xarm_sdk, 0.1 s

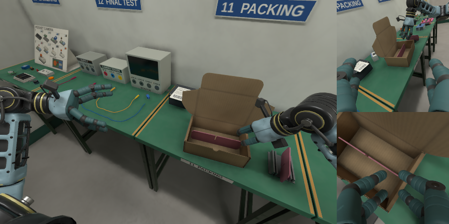R 506 -134 112, 35 27 -90, 56 -83 -3, 17, tips 19 -17 131, 19 17 131, -19 17 131, -19 -17 131. L 380 311 230, 45 -86 -22, -88 -38 -30, 112, tips 19 66 131, 19 -66 131, -19 -66 131, -19 66 131. Base. Camera 132 27 504, 70 24 -67, 32 -95 0
right.set_servo_cartesian([506.4, -134.1, 111.6, -178.0, -26.1, 33.4])
right.set_gripper_position(133)
right.move_thumb(18.6, -16.9, 131.3)
right.move_index(18.6, 16.8, 131.1)
right.move_middle(-18.6, 16.9, 131.2)
right.move_ring(-18.6, -16.9, 131.3)
left.set_servo_cartesian([380.3, 311.4, 229.9, -126.8, -68.2, -117.7])
left.set_gripper_position(850)
left.move_thumb(18.6, 66.1, 131.0)
left.move_index(18.6, -66.2, 131.0)
left.move_middle(-18.6, -66.2, 131.0)
left.move_ring(-18.6, 66.2, 131.0)
base.move(0.0, 0.0, 0.0)

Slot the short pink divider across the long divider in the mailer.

right.set_servo_cartesian([498.9, -190.6, 112.0, -178.4, -24.0, 14.1])
right.set_gripper_position(130)
right.move_index(18.6, 16.0, 131.0)
right.move_middle(-18.6, 16.1, 131.6)
right.move_ring(-18.6, -16.2, 131.6)
left.set_servo_cartesian([380.3, 311.5, 229.9, -126.8, -68.1, -117.7])
base.move(-0.2, 0.2, 0.0)
